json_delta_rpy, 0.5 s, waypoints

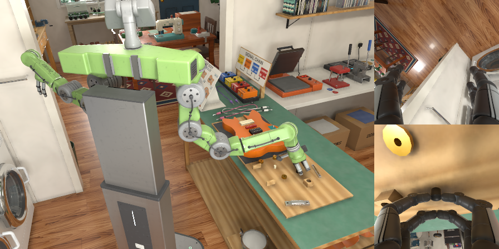R 290 -681 28, 17 -39 -91, 92 39 0, 16, tips 19 -17 130, 18 16 130, -18 7 130, -18 -7 130. L 332 791 305, 49 23 -84, -87 19 -45, 126, tips 18 74 147, 18 -74 147, -18 -74 147, -18 74 147. Base. Camera -885 -552 966, 79 31 -52, 33 -94 -5

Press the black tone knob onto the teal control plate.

{"right": {"position": {"x": 0.0, "y": 0.1, "z": 0.0}, "grip": 0.00, "thumb": {"thumb_x": 0.0, "thumb_y": 11.2, "thumb_z": -5.5}, "index": {"index_x": 0.0, "index_y": -14.1, "index_z": -8.4}, "middle": {"middle_x": 0.0, "middle_y": -13.6, "middle_z": -8.4}, "ring": {"ring_x": 0.0, "ring_y": 13.5, "ring_z": -8.4}}, "left": {"position": {"x": 0.1, "y": 0.1, "z": -0.1}}}
